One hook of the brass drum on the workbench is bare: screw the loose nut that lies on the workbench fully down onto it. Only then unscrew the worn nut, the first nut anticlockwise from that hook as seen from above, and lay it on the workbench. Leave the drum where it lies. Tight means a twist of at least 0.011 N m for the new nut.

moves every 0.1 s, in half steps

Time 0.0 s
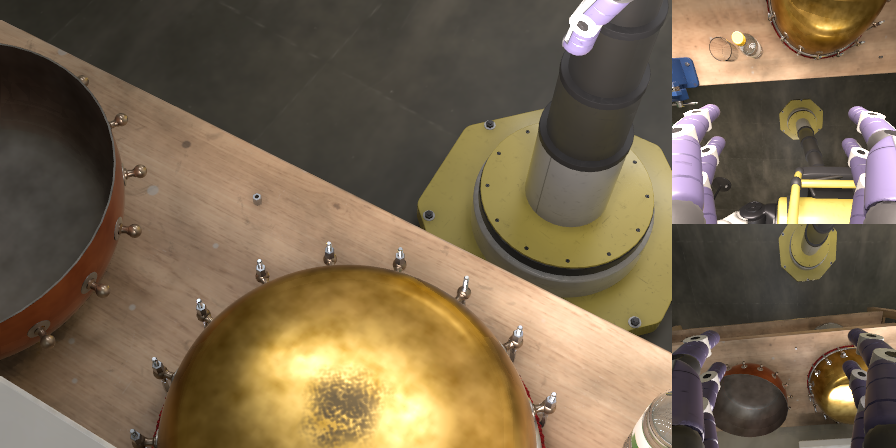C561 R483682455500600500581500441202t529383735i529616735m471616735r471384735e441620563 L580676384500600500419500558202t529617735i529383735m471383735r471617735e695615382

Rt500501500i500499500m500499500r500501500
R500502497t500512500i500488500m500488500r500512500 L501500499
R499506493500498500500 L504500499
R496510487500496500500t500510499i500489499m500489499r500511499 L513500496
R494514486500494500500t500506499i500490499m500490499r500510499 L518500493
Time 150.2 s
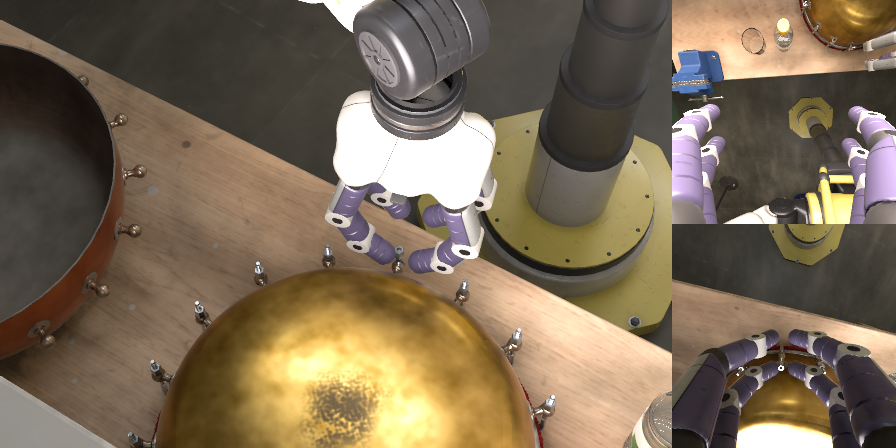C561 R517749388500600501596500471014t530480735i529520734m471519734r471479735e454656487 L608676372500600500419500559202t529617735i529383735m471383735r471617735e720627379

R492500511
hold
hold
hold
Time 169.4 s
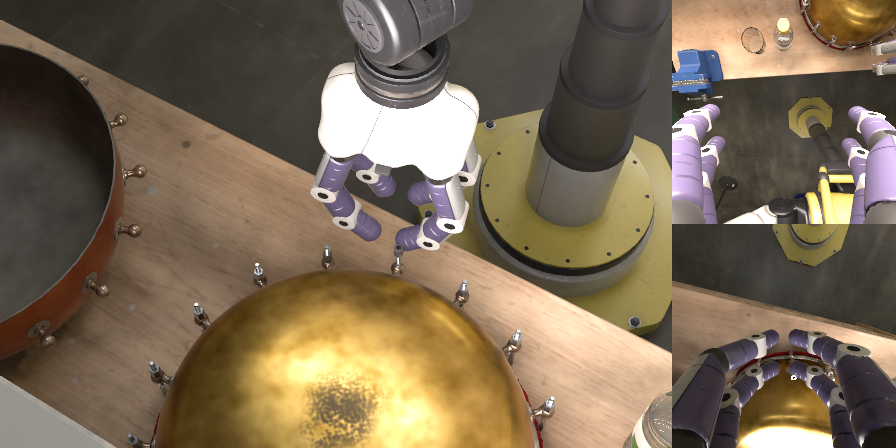C561 R512748395500600499596500471014t530480735i529520734m471521735r471480735e449653494 L608676373500600500419500558202t529617735i529383735m471383735r471617735e721627379

R540500494
R573500477m500499500e549492456
R544500475m500501500
R487500482
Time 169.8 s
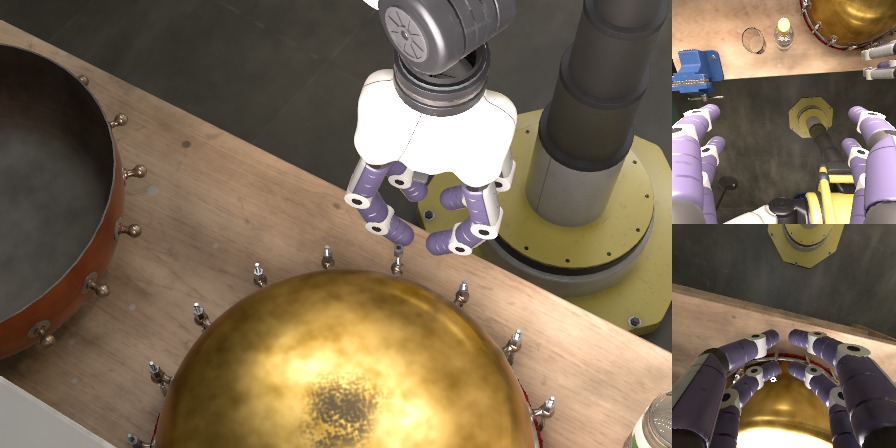C561 R522747392499600501596501471014t530480735i529520734m471519734r471480735e455652488 L609676372500600500419500558202t529617735i529383735m471383735r471617735e720627379

R464500479
R476500468
R483500478
R477500500
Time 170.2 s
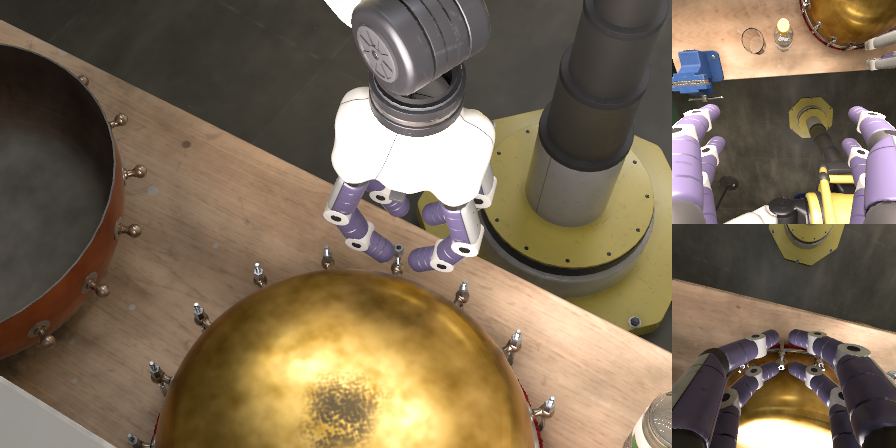C561 R516747387500600501596500471014t530480735i529520734m471520734r471479735e454655487 L608676372500600500419500559202t529617735i529383735m471383735r471617735e720627379

R485500519e486490520
R499500527
R497498528m500498500
R488498527
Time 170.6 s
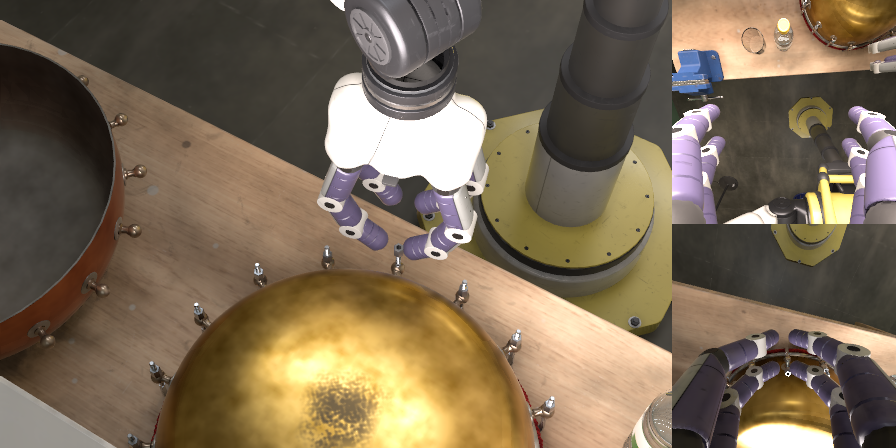C561 R514747392500600500596500471014t530480735i529520734m471522735r471480735e451653491 L608676372500600500419500559202t529617735i529383735m471383735r471617735e721627379

R483500523m500497499
R493500516m500496499
R538500495e522494480
R573500477m500499500e549492456
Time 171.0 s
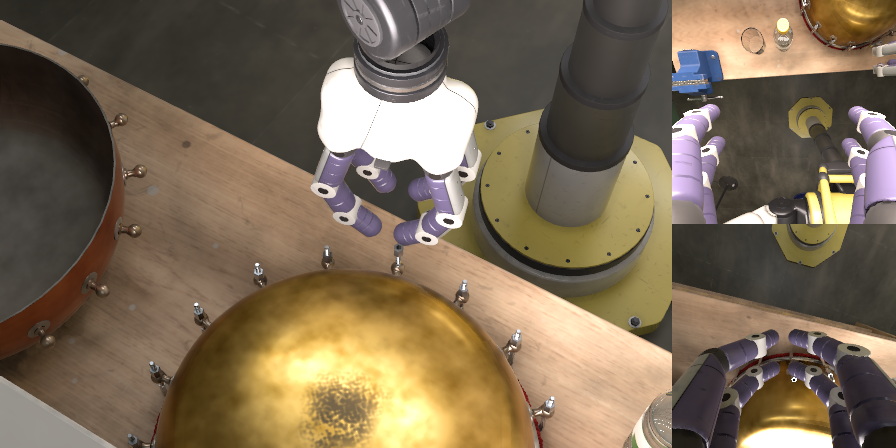C561 R515747395501600499596499471014t530480735i529520734m471519734r471480735e450653493 L608676373500600500419500559202t529617735i529383735m471383735r471617735e721627379

R544500475m500501500
R487500482
R464500479
R473500468
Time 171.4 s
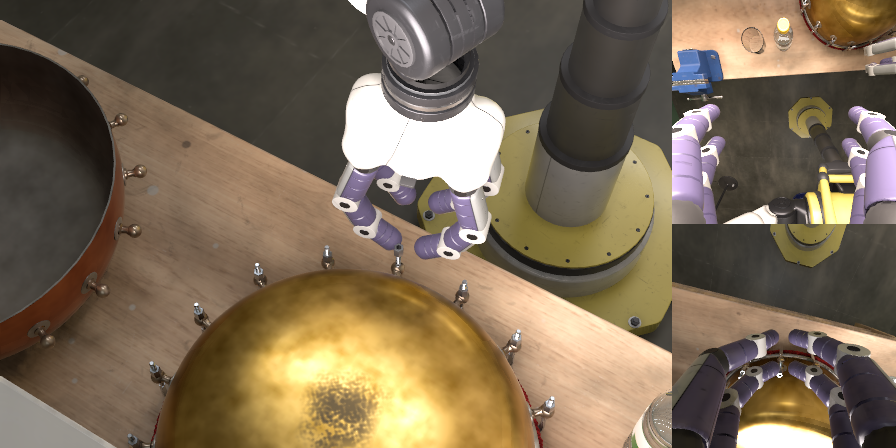C561 R518747390500600500596500471014t530480735i529520734m471519734r471480735e454654488 L608676373500600500419500559202t529617735i529383735m471383735r471617735e721627379

R483500478
R479500499e490498510
R485500519e486488520
R499500527
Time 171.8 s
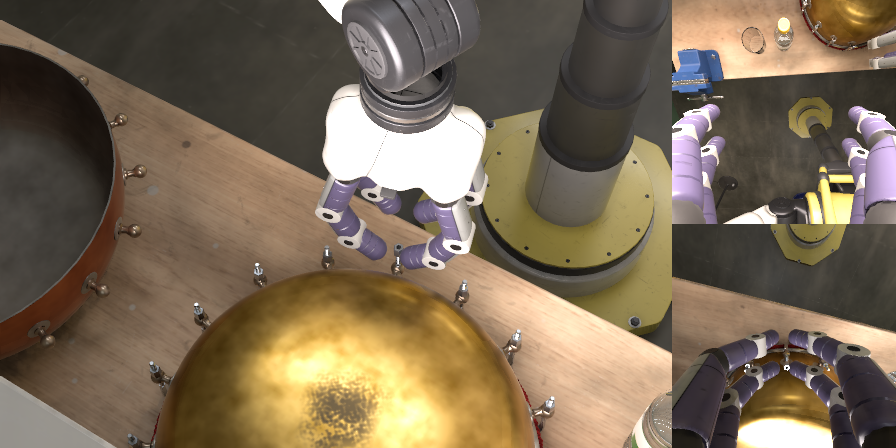C561 R514747389500600500596500471014t530480735i529520734m471521735r471480735e453654489 L608676373500600500419500558202t529617735i529383735m471383735r471617735e721627379

R497500528
R486498528
R482498524m500497499
R494500514
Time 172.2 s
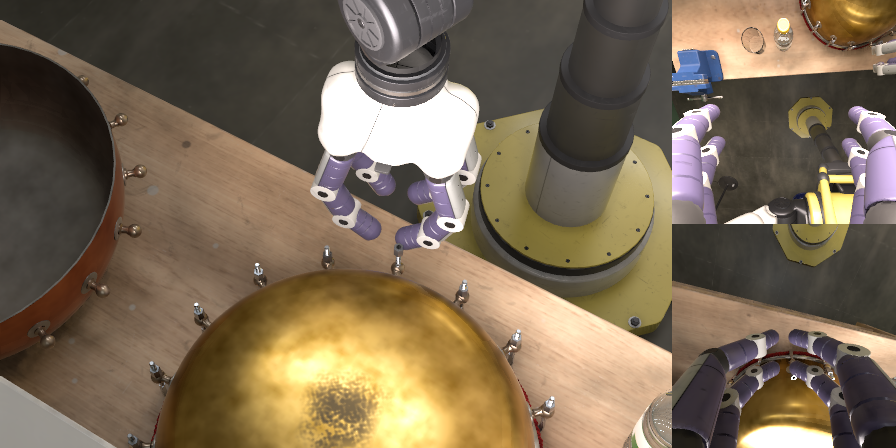C561 R512747395500600499596500471014t530480735i529520734m471521735r471480735e448653494 L608676373500600500419500558202t529617735i529383735m471383735r471617735e721627379

R540500494e522496480
R573500477e549492456
R541500476m500501500e535496467
R487500482e506504491
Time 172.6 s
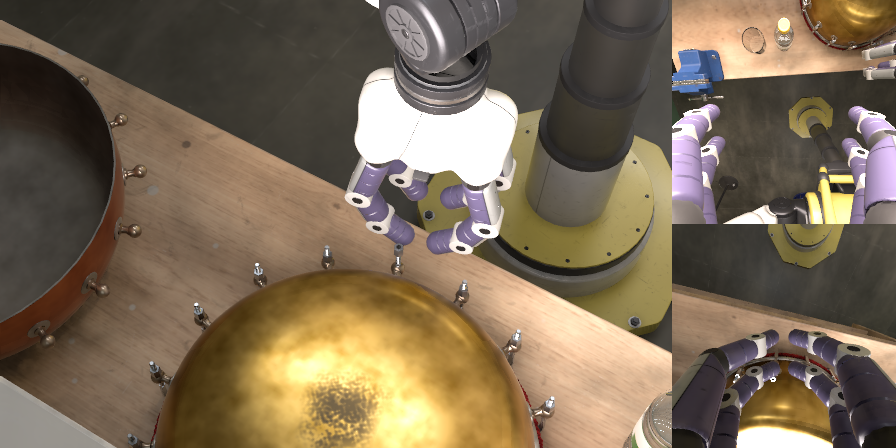C561 R522747392499600501596501471014t530480735i529520734m471519734r471480735e455652488 L609676372500600500419500558202t529617735i529383735m471383735r471617735e720627379

R466500478e494510500
R476500468
R490500482
R492500503
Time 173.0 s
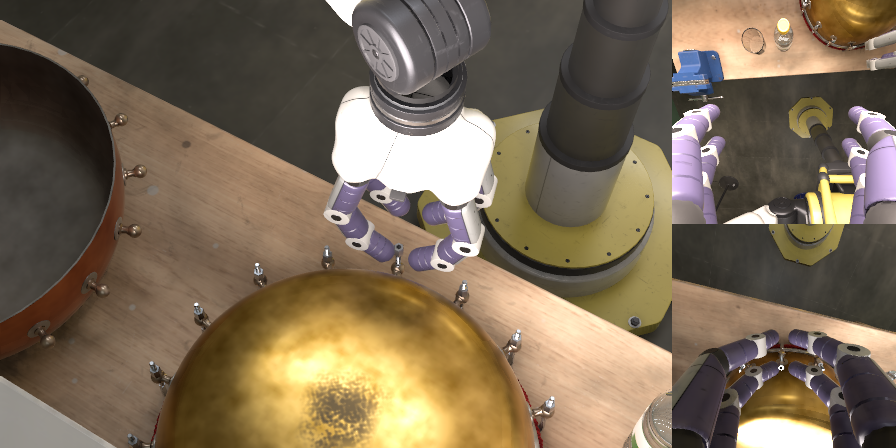C561 R517747387500600501596500471014t530480735i529520734m471520734r471479735e454655487 L608676372500600500419500559202t529617735i529383735m471383735r471617735e720627379

R492500511
hold
R499500499
hold
